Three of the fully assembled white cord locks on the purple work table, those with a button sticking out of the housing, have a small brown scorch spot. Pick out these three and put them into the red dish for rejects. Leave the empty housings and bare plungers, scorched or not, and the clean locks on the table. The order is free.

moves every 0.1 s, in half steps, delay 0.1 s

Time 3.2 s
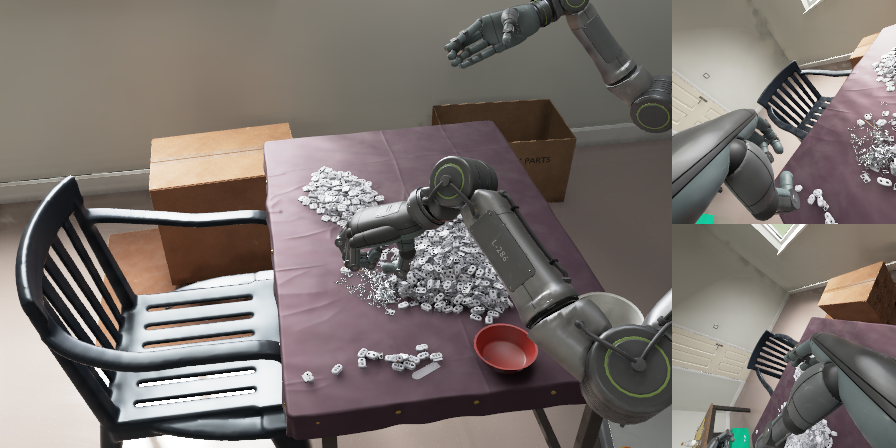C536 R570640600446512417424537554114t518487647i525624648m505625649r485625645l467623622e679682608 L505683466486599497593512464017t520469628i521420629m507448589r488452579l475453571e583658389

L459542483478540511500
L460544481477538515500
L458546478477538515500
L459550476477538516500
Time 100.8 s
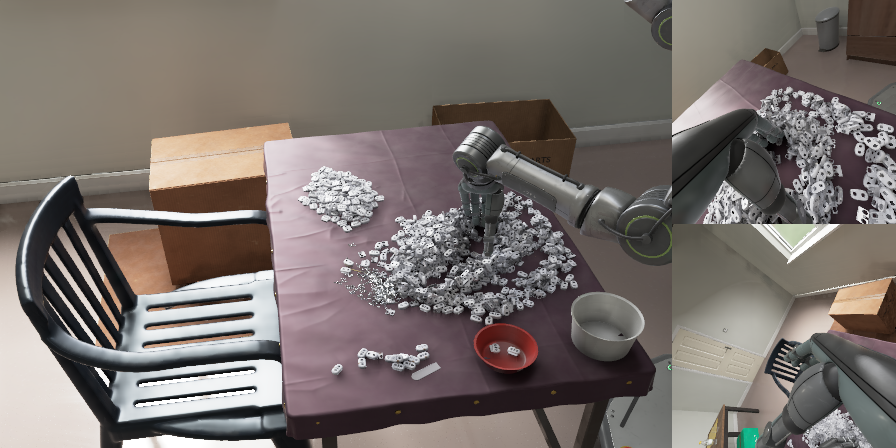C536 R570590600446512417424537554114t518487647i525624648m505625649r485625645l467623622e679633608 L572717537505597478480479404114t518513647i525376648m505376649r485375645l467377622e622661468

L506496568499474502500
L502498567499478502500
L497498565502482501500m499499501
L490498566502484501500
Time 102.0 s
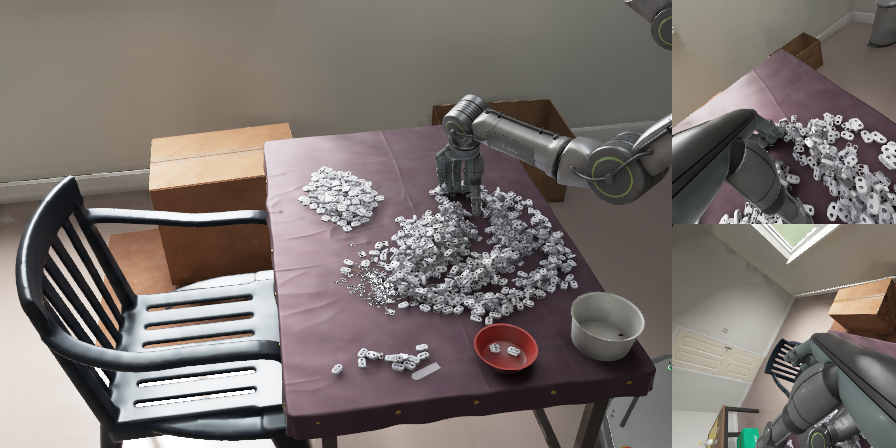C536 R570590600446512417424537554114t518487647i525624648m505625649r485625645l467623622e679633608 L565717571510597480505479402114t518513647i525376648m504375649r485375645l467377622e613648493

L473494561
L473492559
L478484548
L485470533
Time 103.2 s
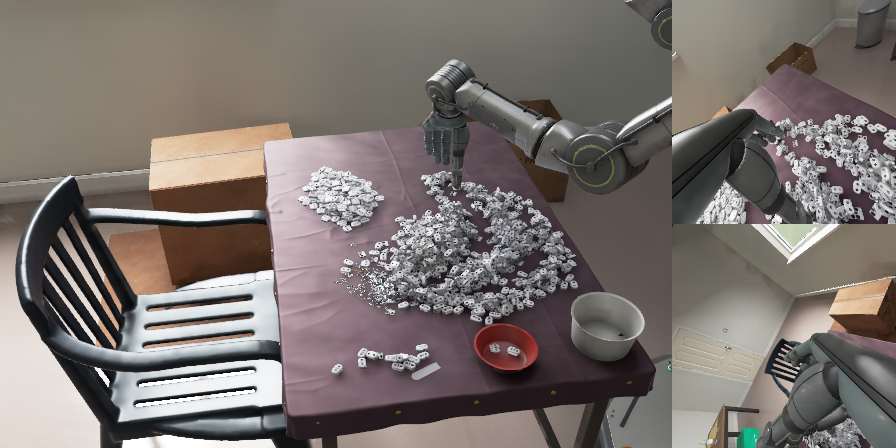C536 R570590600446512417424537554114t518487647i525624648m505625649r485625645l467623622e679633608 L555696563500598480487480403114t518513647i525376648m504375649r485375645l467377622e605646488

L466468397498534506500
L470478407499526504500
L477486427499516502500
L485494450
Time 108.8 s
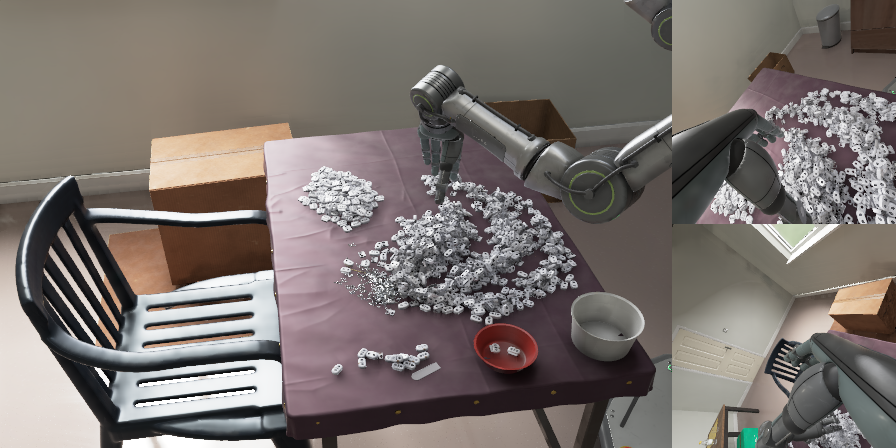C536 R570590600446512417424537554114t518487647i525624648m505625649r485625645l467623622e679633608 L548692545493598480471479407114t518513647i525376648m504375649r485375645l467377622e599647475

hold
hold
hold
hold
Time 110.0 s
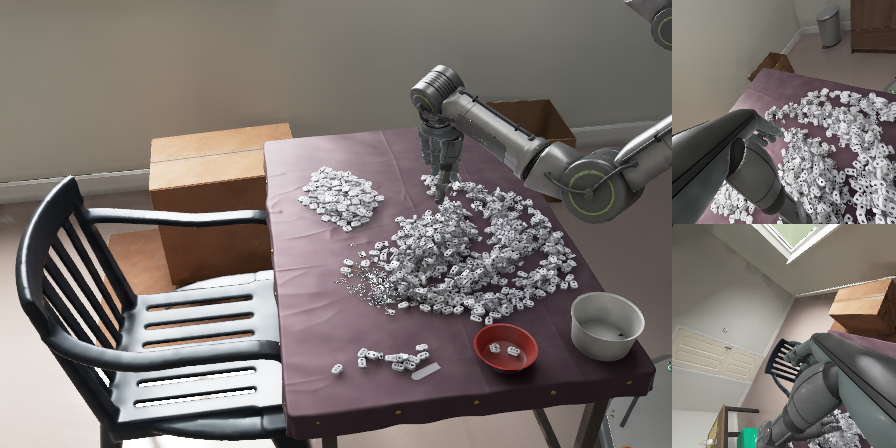C536 R570590600446512417424537554114t518487647i525624648m505625649r485625645l467623622e679633608 L548692545493598480471479407114t518513647i525376648m504375649r485375645l467377622e599647475

hold
hold
hold
hold
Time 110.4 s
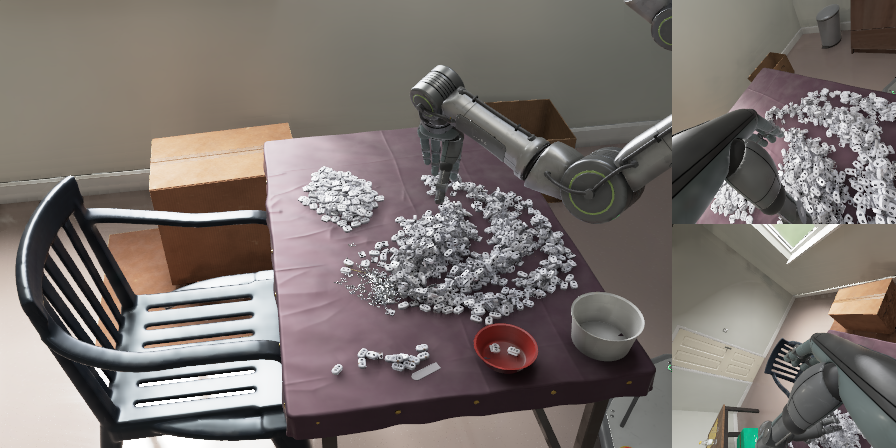C536 R570590600446512417424537554114t518487647i525624648m505625649r485625645l467623622e679633608 L548692545493598480471479407114t518513647i525376648m504375649r485375645l467377622e599647475

hold
hold
hold
hold
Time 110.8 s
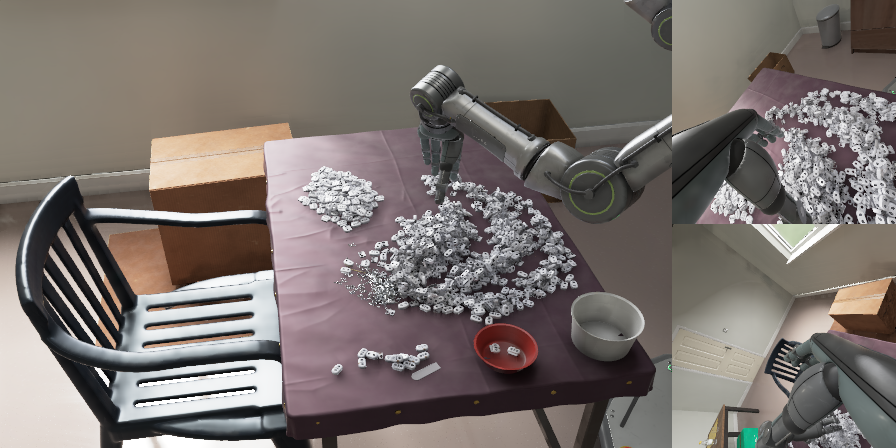C536 R570590600446512417424537554114t518487647i525624648m505625649r485625645l467623622e679633608 L548692545493598480471479407114t518513647i525376648m504375649r485375645l467377622e599647475

hold
hold
hold
hold
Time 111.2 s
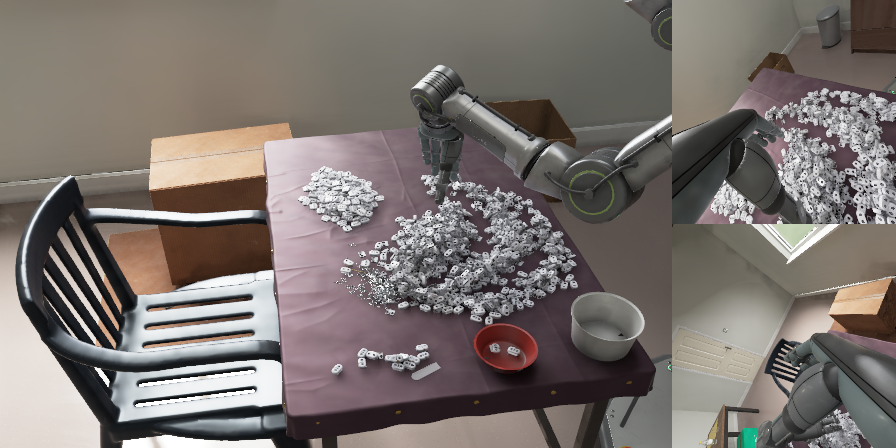C536 R570590600446512417424537554114t518487647i525624648m505625649r485625645l467623622e679633608 L548692545493598480471479407114t518513647i525376648m504375649r485375645l467377622e599647475

hold
hold
hold
hold
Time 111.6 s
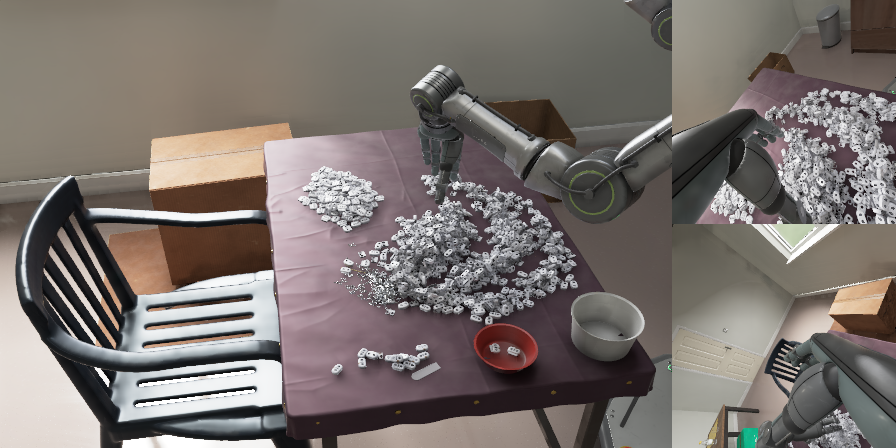C536 R570590600446512417424537554114t518487647i525624648m505625649r485625645l467623622e679633608 L548692545493598480471479407114t518513647i525376648m504375649r485375645l467377622e599647475

hold
hold
hold
hold
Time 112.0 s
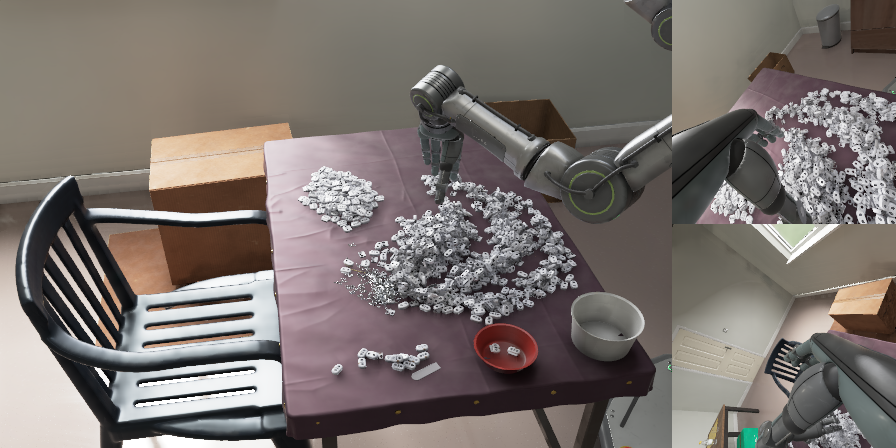C536 R570590600446512417424537554114t518487647i525624648m505625649r485625645l467623622e679633608 L548692545493598480471479407114t518513647i525376648m504375649r485375645l467377622e599647475

hold
hold
hold
hold
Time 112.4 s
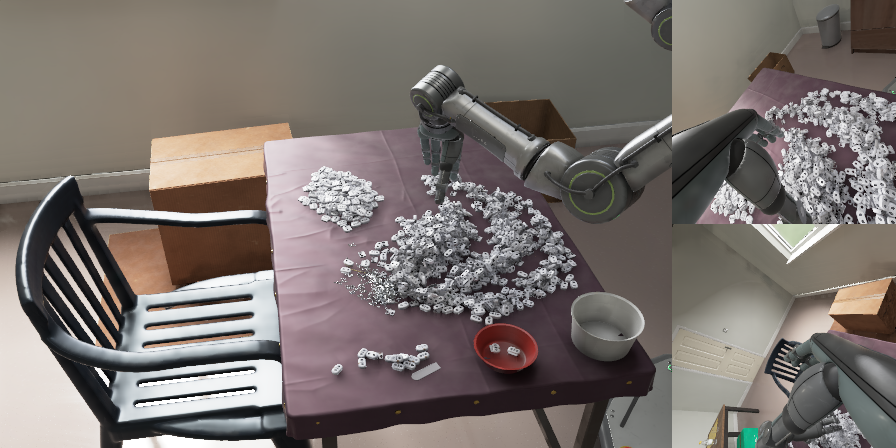C536 R570590600446512417424537554114t518487647i525624648m505625649r485625645l467623622e679633608 L548692545493598480471479407114t518513647i525376648m504375649r485375645l467377622e599647475

hold
hold
hold
hold
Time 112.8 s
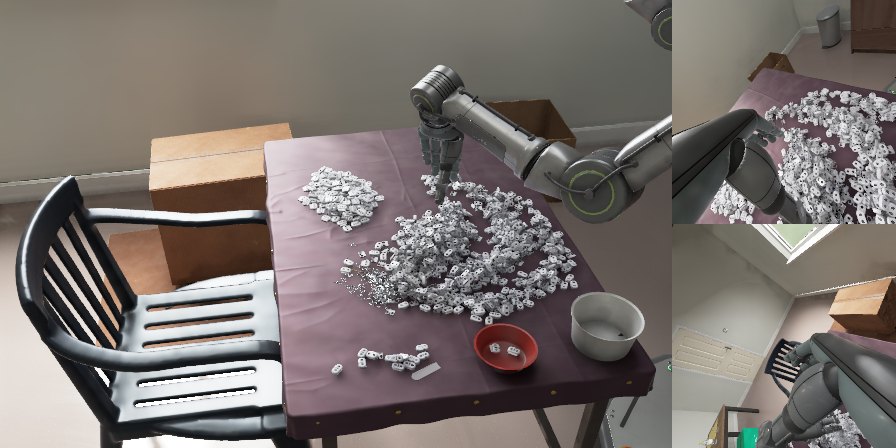C536 R570590600446512417424537554114t518487647i525624648m505625649r485625645l467623622e679633608 L548692545493598480471479407114t518513647i525376648m504375649r485375645l467377622e599647475

hold
hold
hold
hold
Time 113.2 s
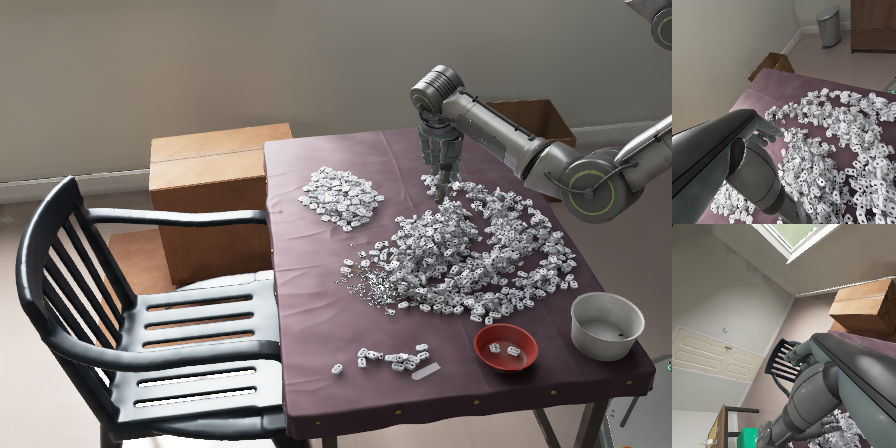C536 R570590600446512417424537554114t518487647i525624648m505625649r485625645l467623622e679633608 L548692545493598480471479407114t518513647i525376648m504375649r485375645l467377622e599647475

hold
hold
hold
hold
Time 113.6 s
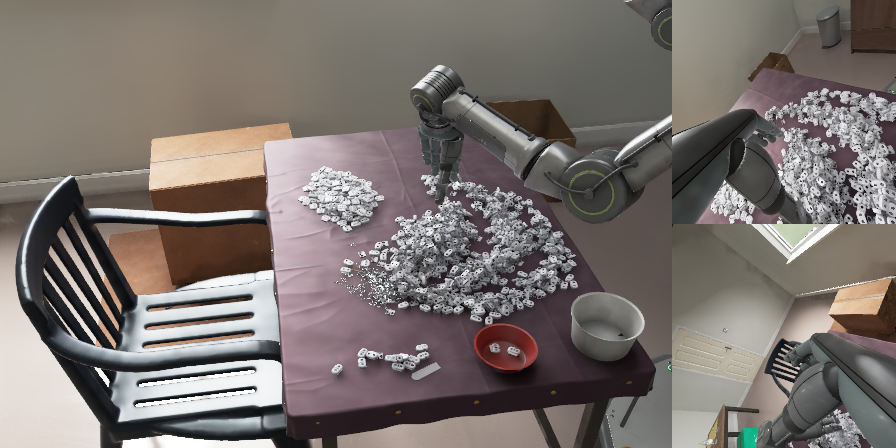C536 R570590600446512417424537554114t518487647i525624648m505625649r485625645l467623622e679633608 L548692545493598480471479407114t518513647i525376648m504375649r485375645l467377622e599647475

hold
hold
hold
hold
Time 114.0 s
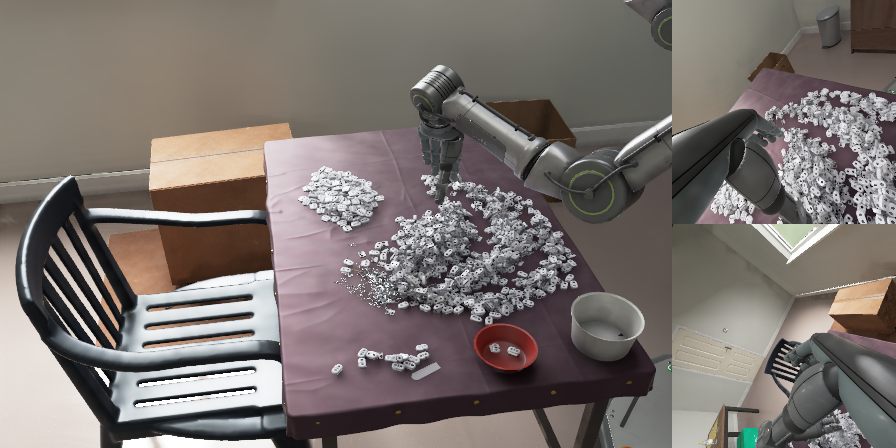C536 R570590600446512417424537554114t518487647i525624648m505625649r485625645l467623622e679633608 L548692545493598480471479407114t518513647i525376648m504375649r485375645l467377622e599647475

hold
hold
hold
hold
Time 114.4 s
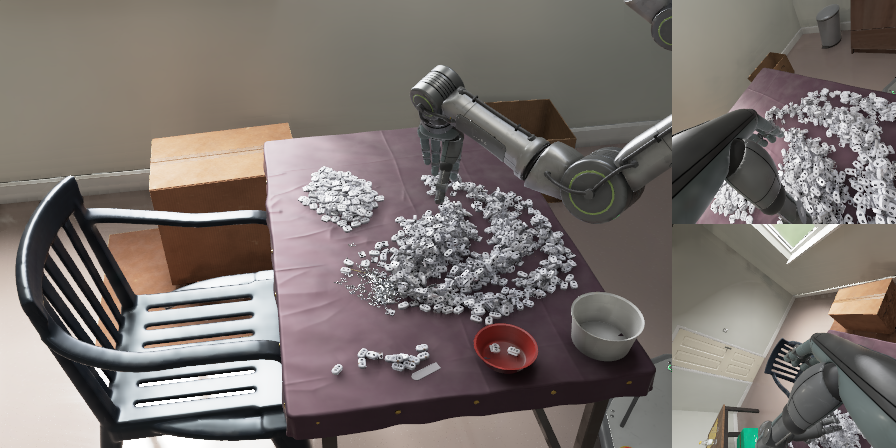C536 R570590600446512417424537554114t518487647i525624648m505625649r485625645l467623622e679633608 L548692545493598480471479407114t518513647i525376648m504375649r485375645l467377622e599647475

hold
hold
hold
hold
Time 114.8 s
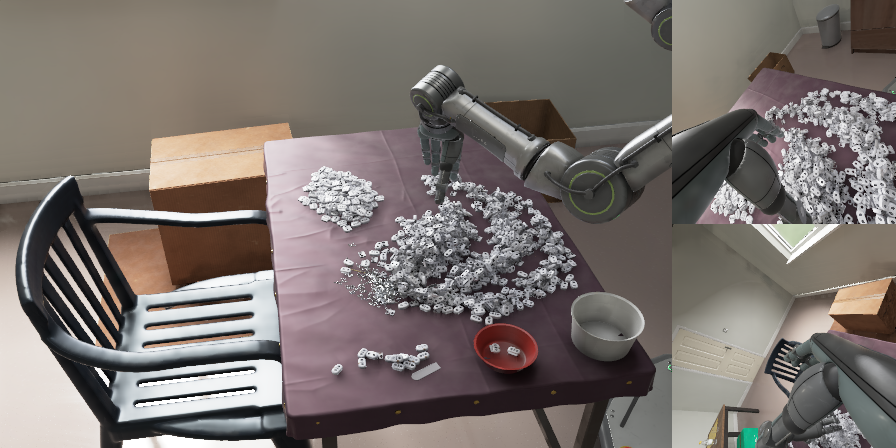C536 R570590600446512417424537554114t518487647i525624648m505625649r485625645l467623622e679633608 L548692545493598480471479407114t518513647i525376648m504375649r485375645l467377622e599647475

hold
hold
hold
hold
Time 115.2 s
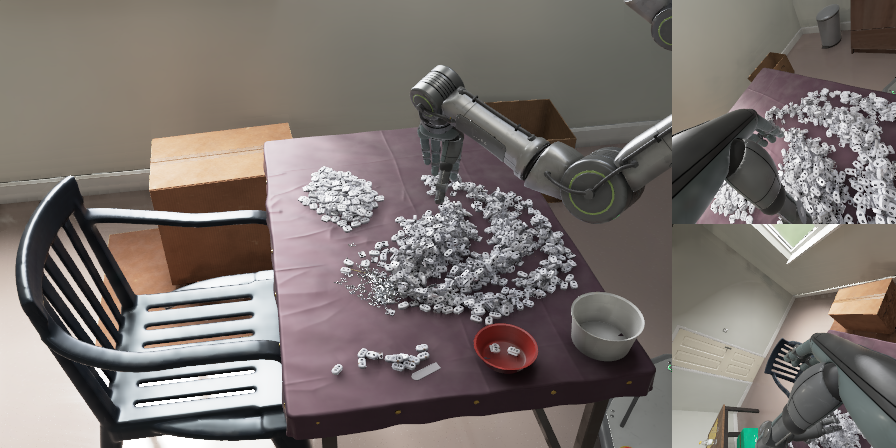C536 R570590600446512417424537554114t518487647i525624648m505625649r485625645l467623622e679633608 L548692545493598480471479407114t518513647i525376648m504375649r485375645l467377622e599647475

hold
hold
hold
hold
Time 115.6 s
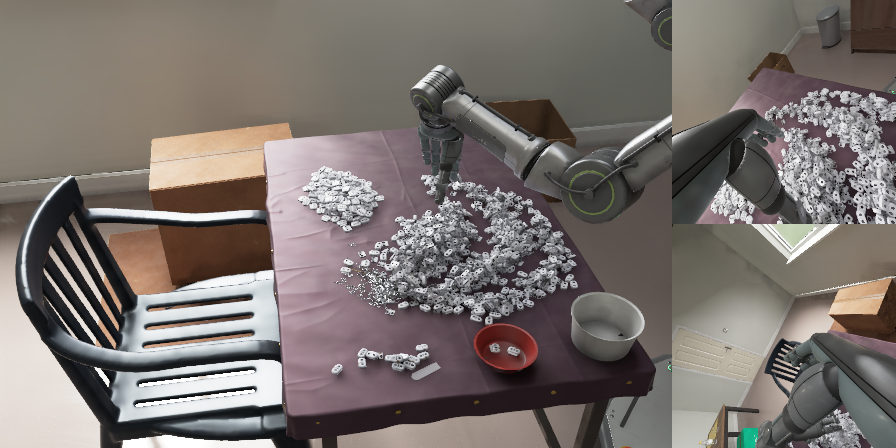C536 R570590600446512417424537554114t518487647i525624648m505625649r485625645l467623622e679633608 L548692545493598480471479407114t518513647i525376648m504375649r485375645l467377622e599647475

hold
hold
hold
hold
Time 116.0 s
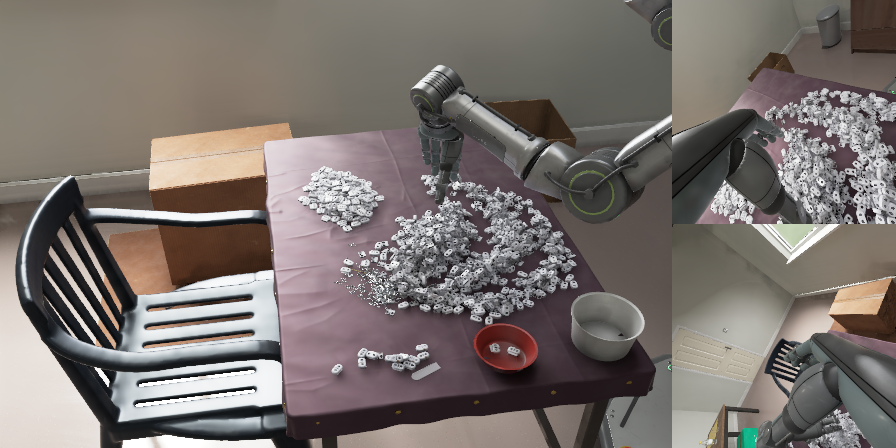C536 R570590600446512417424537554114t518487647i525624648m505625649r485625645l467623622e679633608 L548692545493598480471479407114t518513647i525376648m504375649r485375645l467377622e599647475

hold
hold
hold
hold
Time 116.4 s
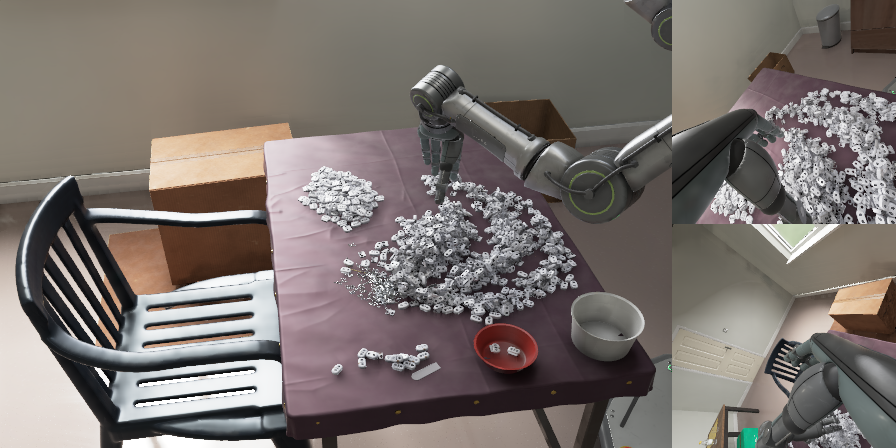C536 R570590600446512417424537554114t518487647i525624648m505625649r485625645l467623622e679633608 L548692545493598480471479407114t518513647i525376648m504375649r485375645l467377622e599647475

L496496478500504500500
L490498454498508499500
L482500420499516498500
L479504397497524495500
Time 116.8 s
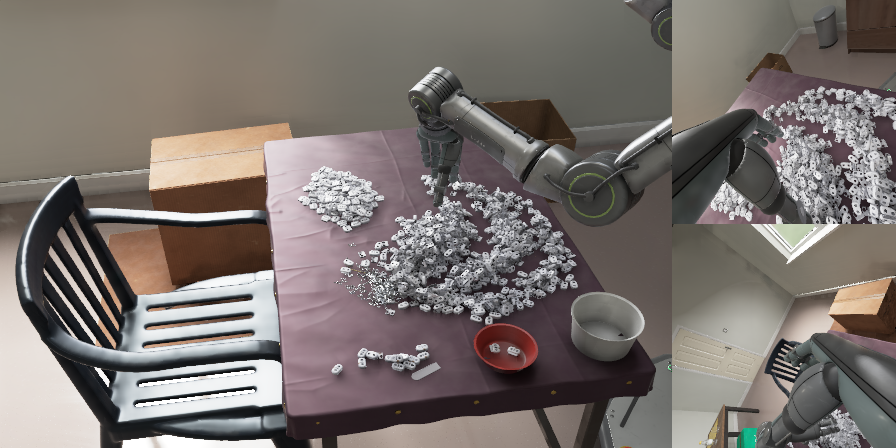C536 R570590600446512417424537554114t518487647i525624648m505625649r485625645l467623622e679633608 L547692539493598480467479408114t518513647i525376648m504375649r485375645l467377622e598647470

L473506380497530495500
L472508376497534495500
L474512377495536495500
L473514379495538495500
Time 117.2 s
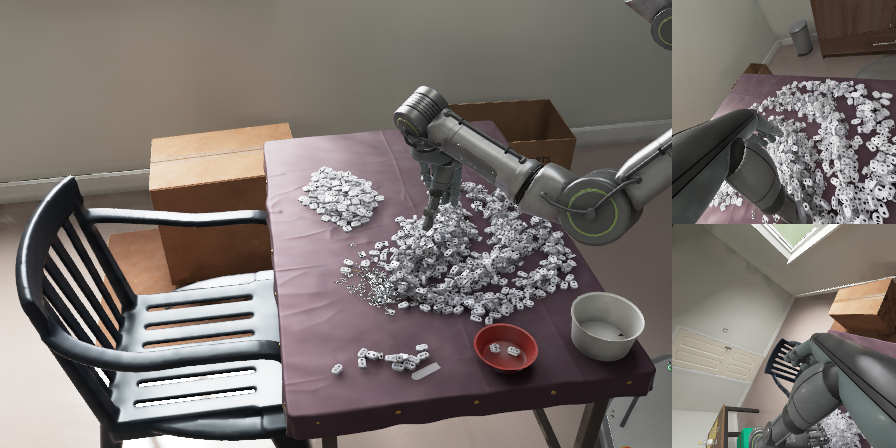C536 R570590600446512417424537554114t518487647i525624648m505625649r485625645l467623622e679633608 L542694518492598480449479416114t518513647i525376648m504375649r485375645l467377622e593646456

L473516380495538495500
L471520378495536495500
L472524376495532495500
L473530379495526495500
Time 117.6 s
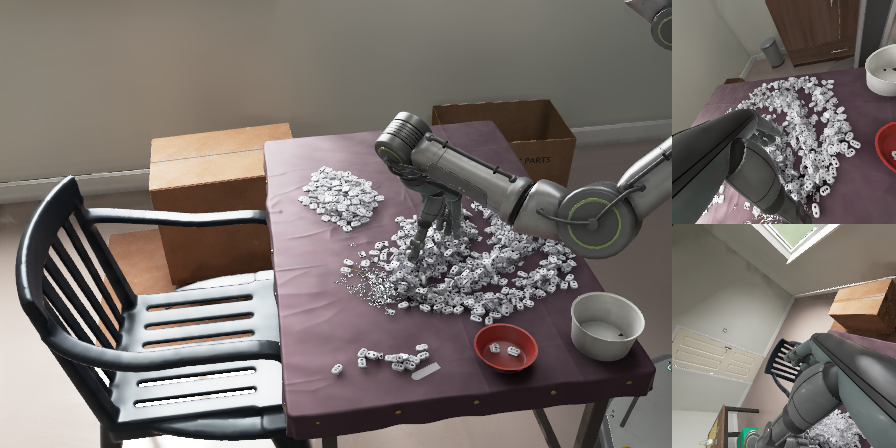C536 R570590600446512417424537554114t518487647i525624648m505625649r485625645l467623622e679633608 L537697497490598480432479430114t518513647i525376648m504375649r485375645l467377622e589643445

L480536399497516497500
L485538425
L493528457
hold
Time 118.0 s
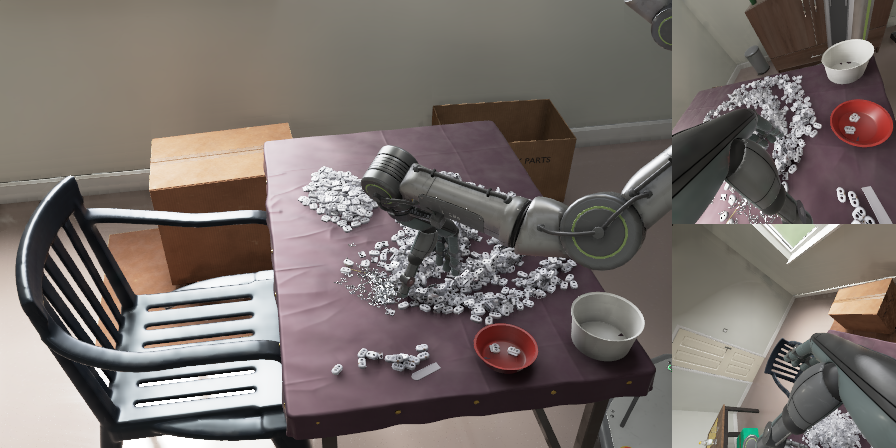C536 R570590600446512417424537554114t518487647i525624648m505625649r485625645l467623622e679633608 L534704483491598480427480435114t518513647i525376648m504375649r485375645l467377622e588641438

hold
hold
hold
hold
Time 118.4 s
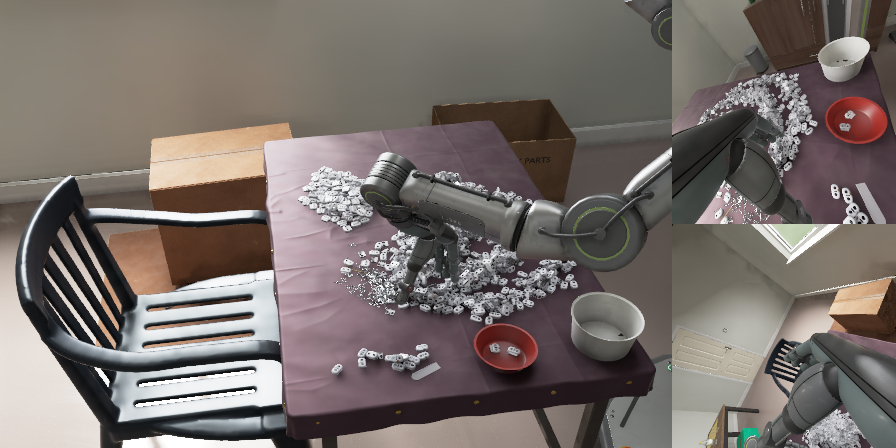C536 R570590600446512417424537554114t518487647i525624648m505625649r485625645l467623622e679633608 L534704482490597480427479435114t518513647i525376648m504375649r485375645l467377622e588641438

hold
hold
hold
hold
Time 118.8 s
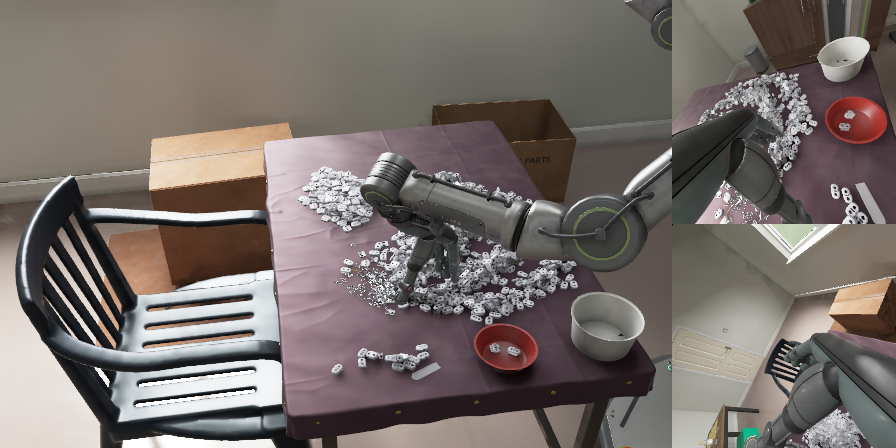C536 R570590600446512417424537554114t518487647i525624648m505625649r485625645l467623622e679633608 L534704482490597480427479435114t518513647i525376648m504375649r485375645l467377622e588641438

hold
hold
hold
hold
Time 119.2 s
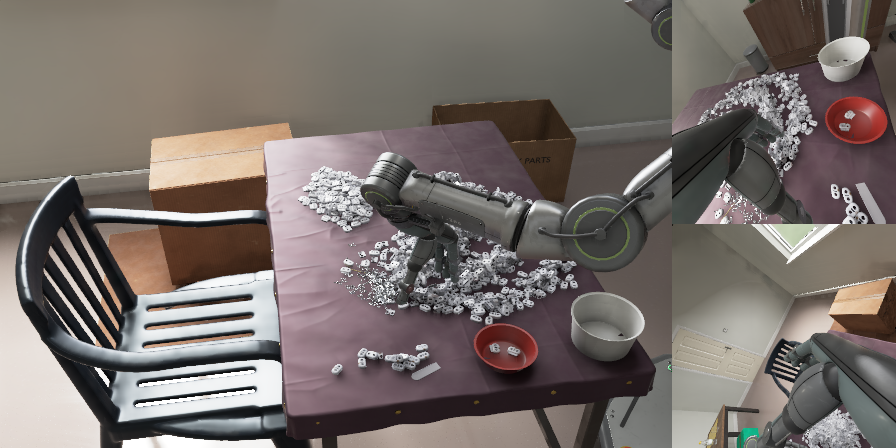C536 R570590600446512417424537554114t518487647i525624648m505625649r485625645l467623622e679633608 L534704482490597480427479435114t518513647i525376648m504375649r485375645l467377622e588641438

hold
hold
hold
hold
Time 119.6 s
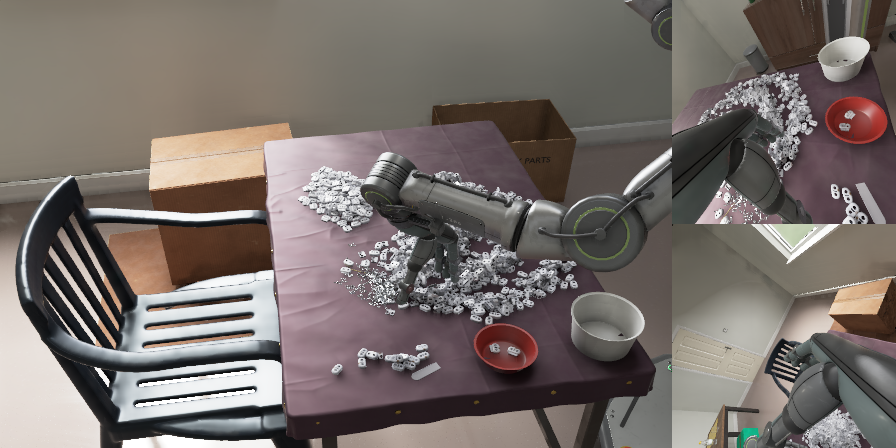C536 R570590600446512417424537554114t518487647i525624648m505625649r485625645l467623622e679633608 L534704482490597480427479435114t518513647i525376648m504375649r485375645l467377622e588641438

hold
hold
hold
hold
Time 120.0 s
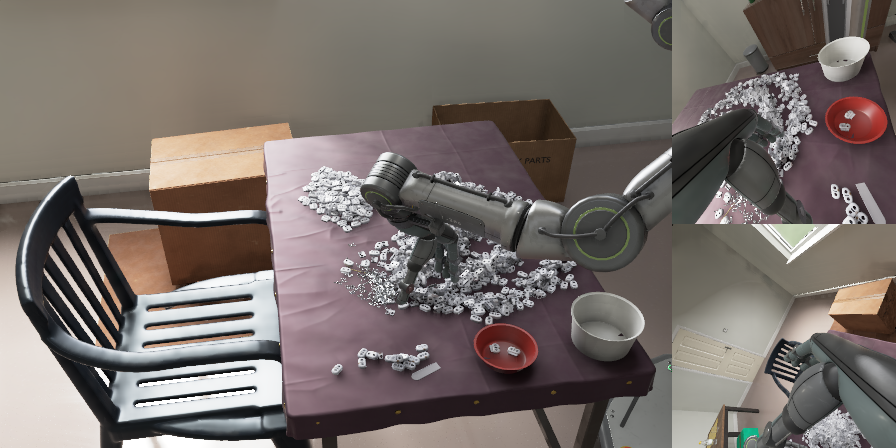C536 R570590600446512417424537554114t518487647i525624648m505625649r485625645l467623622e679633608 L534704482490597480427479435114t518513647i525376648m504375649r485375645l467377622e588641438

hold
hold
hold
hold
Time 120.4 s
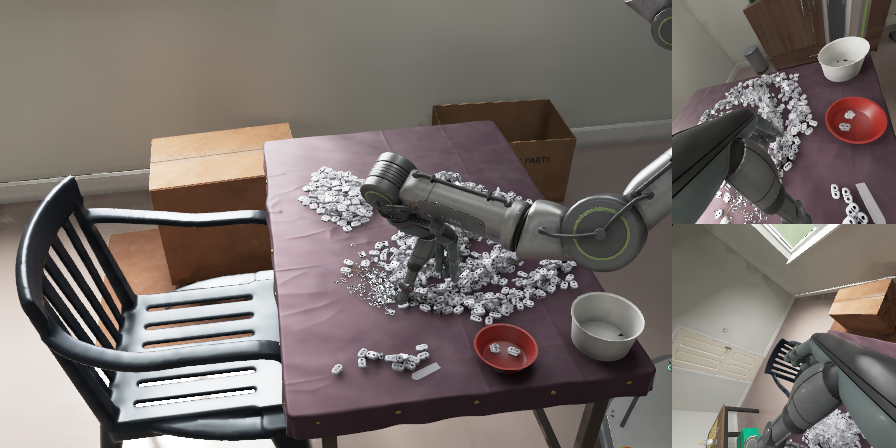C536 R570590600446512417424537554114t518487647i525624648m505625649r485625645l467623622e679633608 L534704482490597480427479435114t518513647i525376648m504375649r485375645l467377622e588641438

hold
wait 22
L506516502
L509534505
L512548508
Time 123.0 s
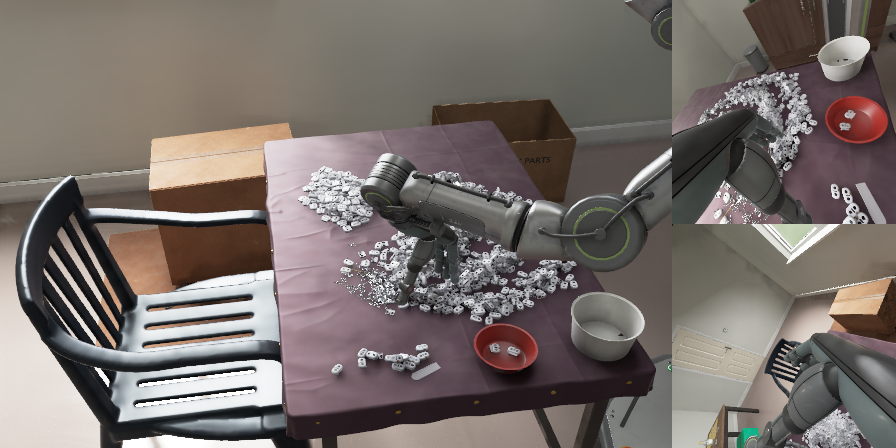C536 R570590600446512417424537554114t518487647i525624648m505625649r485625645l467623622e679633608 L534707482490597479427479435114t518513647i525376648m504375649r485375645l467377622e588642438

L514548510500502500500
L514540510
L516530511
L527520522500498500500
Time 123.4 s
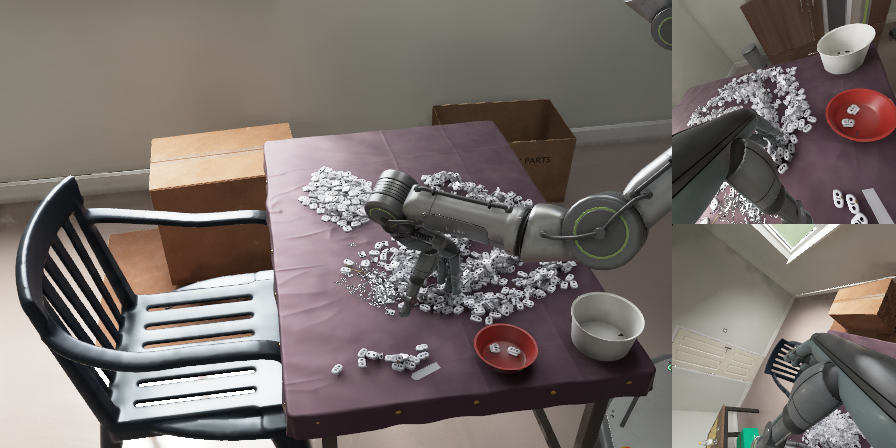C536 R570590600446512417424537554114t518487647i525624648m505625649r485625645l467623622e679633608 L536715484491597479426479436114t518513647i525376648m504375649r485375645l467377622e590643442

L542510534
L554504544500496500500
L560500548500494500500
L564498547500490500500
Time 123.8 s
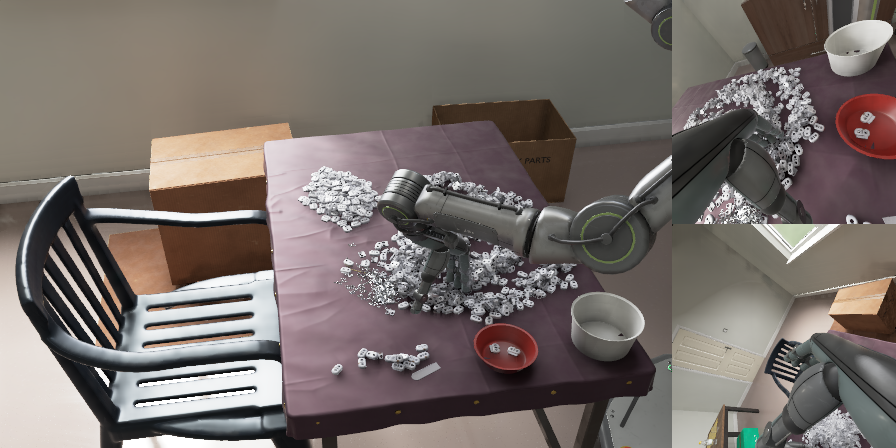C536 R570590600446512417424537554114t518487647i525624648m505625649r485625645l467623622e679633608 L543716490491597479428479434114t518513647i525376648m504375649r485375645l467377622e595648444

L564496545500484500500
L569498542500480500500
L569498542502478501500
L572498541500474500500
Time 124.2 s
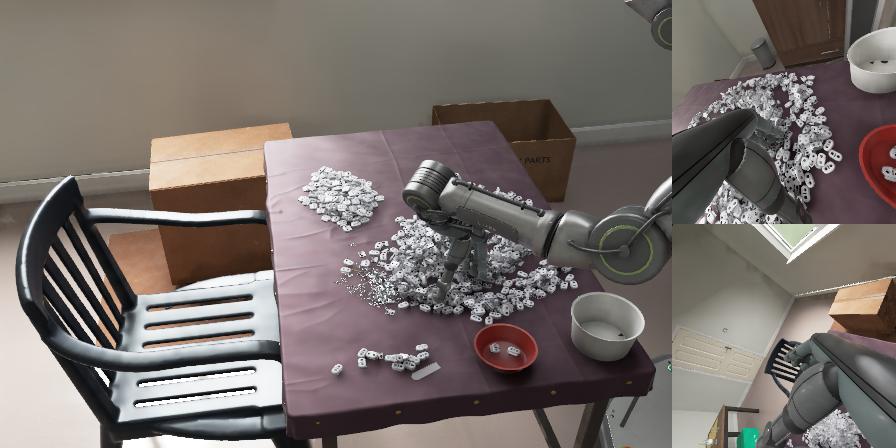C536 R570590600446512417424537554114t518487647i525624648m505625649r485625645l467623622e679633608 L554716498493597478435479427114t518513647i525376648m504375649r485375645l467377622e604654444

L574498541500468500500m501500500
L571498544500464500500
L567498550500464500500
L557498557502464501500
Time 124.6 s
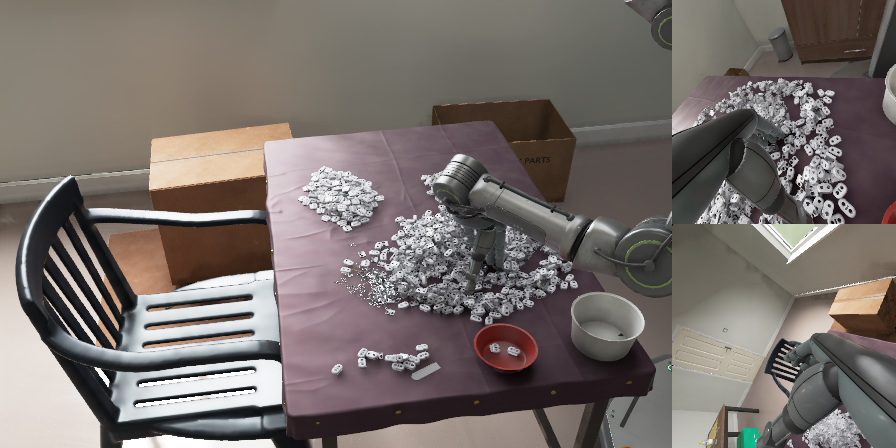C536 R570590600446512417424537554114t518487647i525624648m505625649r485625645l467623622e679633608 L566716506497597477451479416114t518513647i525376648m505376649r485375645l467377622e615660445

L549498563500464500500
L537498568500464500500
L528498570500464500500
L516496571502466501500
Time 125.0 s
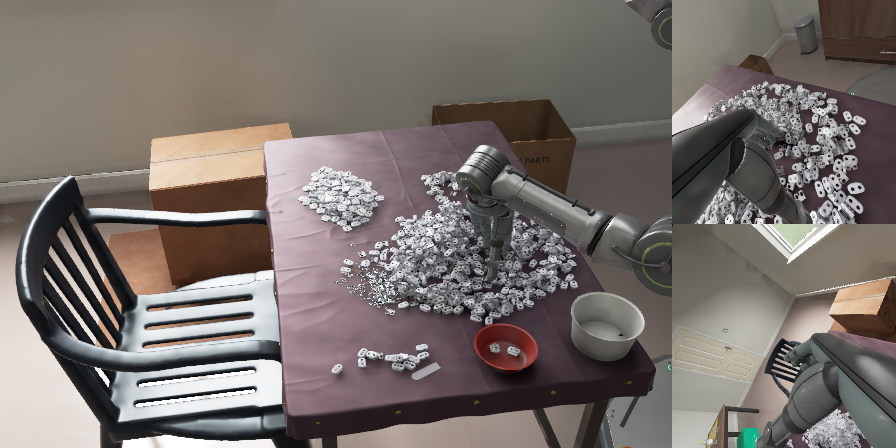C536 R570590600446512417424537554114t518487647i525624648m505625649r485625645l467623622e679632608 L573716517502597477470479407114t518513647i525376648m505376649r485375645l467377622e623663452

L509496571502468501500m499499500
L503498573502472501500
L501498573500476500500
L498498574500480500500
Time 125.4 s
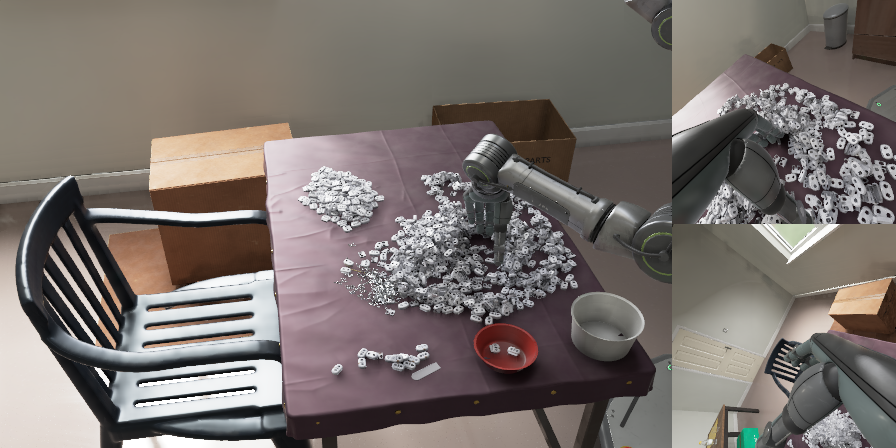C536 R570590600446512417424537554114t518487647i525624648m505625649r485625645l467623622e679632608 L574716529506597478487479403114t518513647i525376648m504375649r485375645l467377622e625663460

L500496575500482500500
L498496574501486502500m501500500
L498496574501488502500
L492496573501490502500
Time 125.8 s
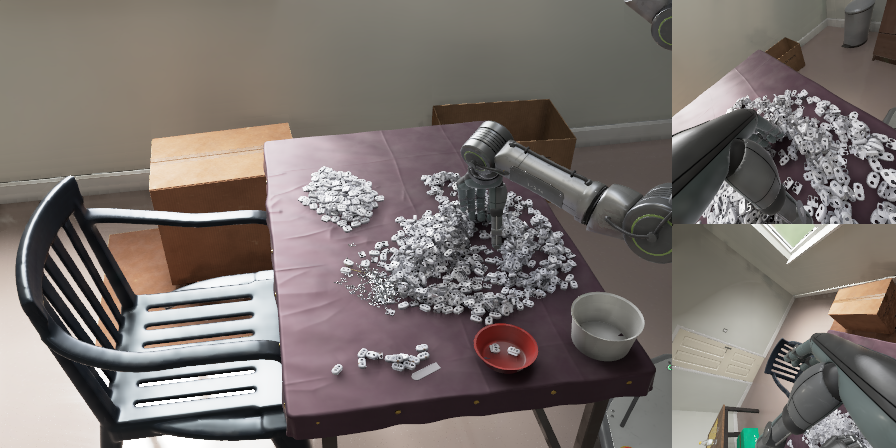C536 R570590600446512417424537554114t518487647i525624648m505625649r485625645l467623622e679633608 L573716542508597479496479402114t518513647i525376648m505375649r485375645l467377622e624661470

L489498572500492500500
L483496570502492501500
L481498569502494501500
L479496569501494502500
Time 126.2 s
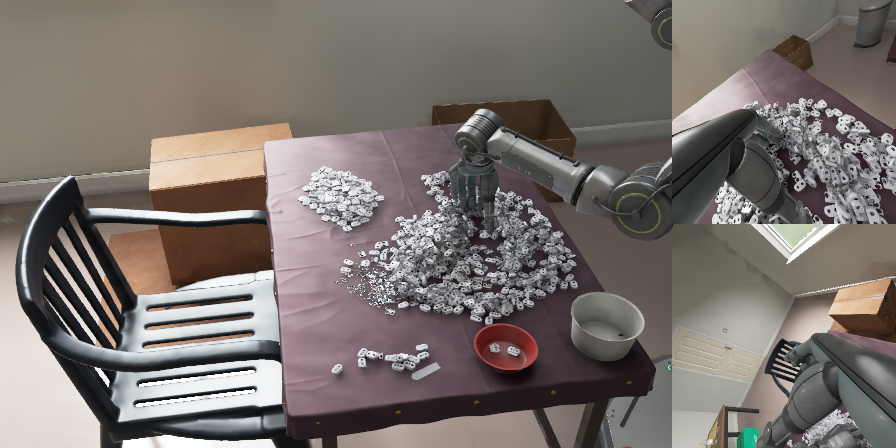C536 R570590600446512417424537554114t518487647i525624648m505625649r485625645l467623622e679633608 L570716554510597479501479402114t518513647i525376648m505375649r485375645l467377622e621657480

L476496566501494502500
L474494565501492502500
L472494563
L475484551502494501500
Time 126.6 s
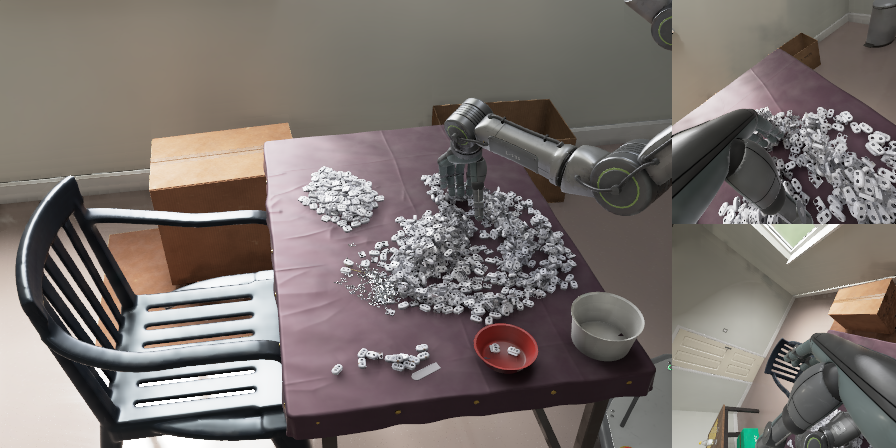C536 R570590600446512417424537554114t518487647i525624648m505625649r485625645l467623622e679633608 L566716566510597479504479402114t518513647i525376648m505375649r485375645l467377622e615651489

L482472536
L486454513
L488440492499502502500
L479428465501508502500
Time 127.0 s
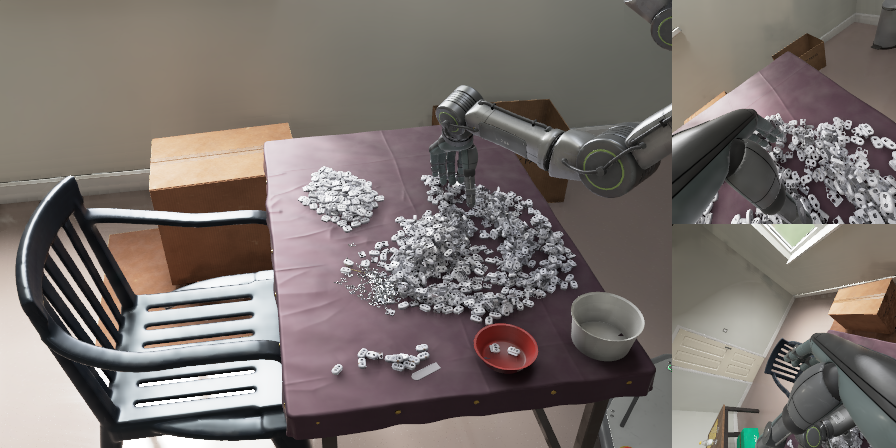C536 R570590600446512417424537554114t518487647i525624648m505625649r485625645l467623622e679633608 L562710570510597480506479402114t518513647i525376648m505375649r485375645l467377622e611647492

L468424442501516504500
L457430422501526504500
L453442414501534504500
L450454411499538504500
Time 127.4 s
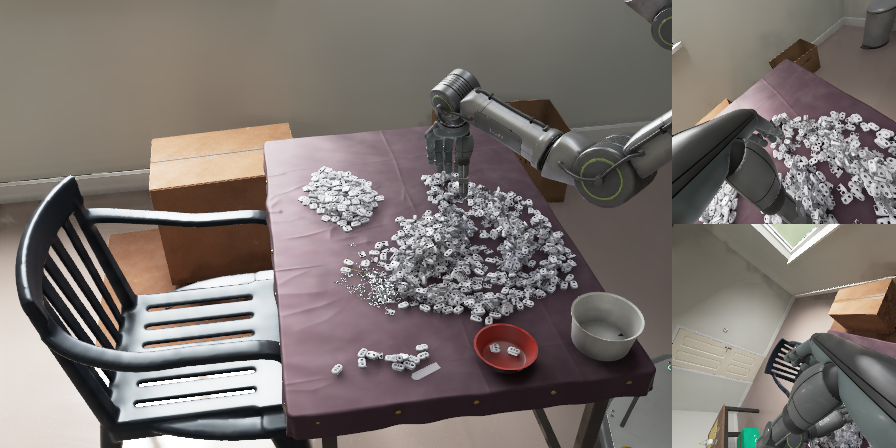C536 R570590600446512417424537554114t518487647i525624648m505625649r485625645l467623622e679633608 L556698559504598480494480402114t518513647i525376648m505375649r485375645l467377622e606648484

L450462411498540506500
L448468409500540506500
L449472407500538506500
L450478410501532504500
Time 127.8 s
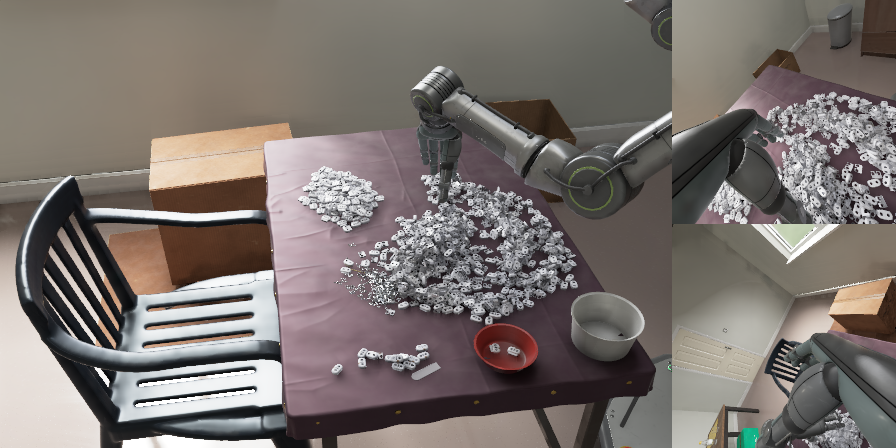C536 R570590600446512417424537554114t518487647i525624648m505625649r485625645l467623622e679633608 L547693544496598480472480406114t518513647i525376648m505375649r485375645l467377622e598646474

L454482419499524504500
L465488439499514502500
L478494461
L491498481
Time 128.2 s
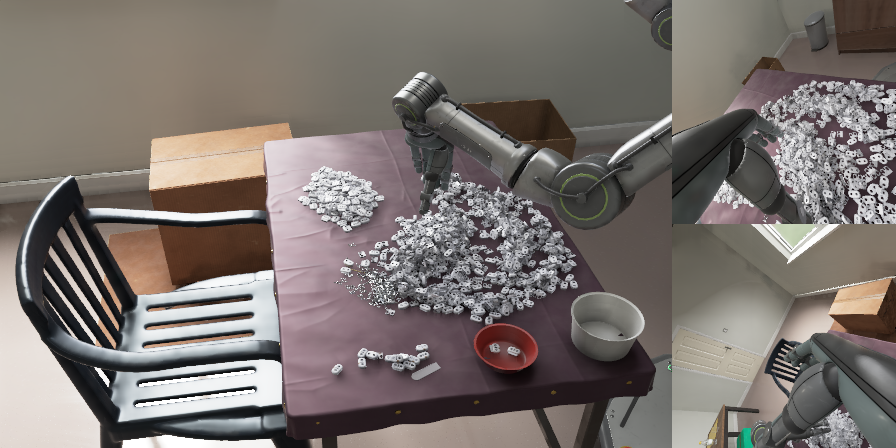C536 R570590600446512417424537554114t518487647i525624648m505625649r485625645l467623622e679633608 L540691532492598481462480410114t518513647i525376648m505375649r485375645l467377622e592644466

hold
hold
hold
hold
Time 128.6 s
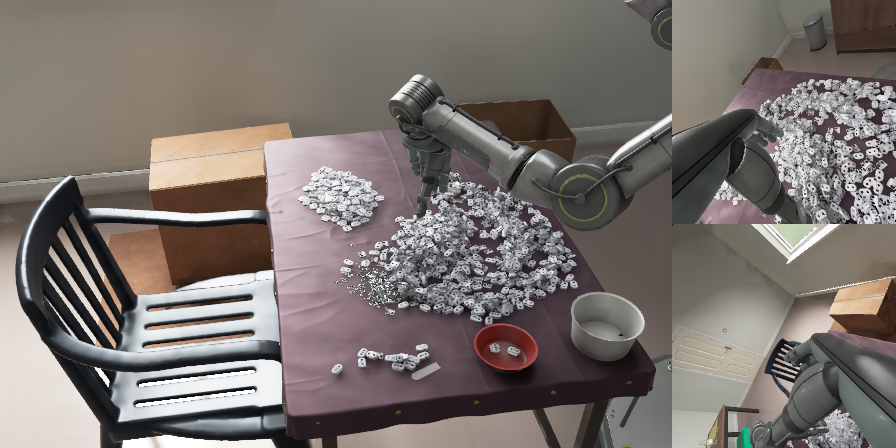C536 R570590600446512417424537554114t518487647i525624648m505625649r485625645l467623622e679633608 L539691531492598481462479410114t518513647i525376648m505375649r485375645l467377622e592644465

hold
hold
hold
L502496499
